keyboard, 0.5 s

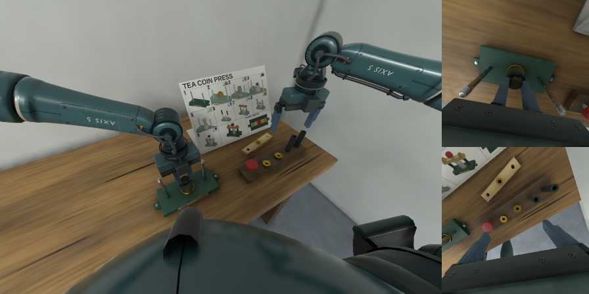R 226 294 379, 0 100 0, 98 0 18, 110. L -117 409 257, 0 100 -1, 86 0 51, 26. Base. Head -11 46. Camera 498, 0 72 69, 100 0 0

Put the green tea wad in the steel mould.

L> f5 x1
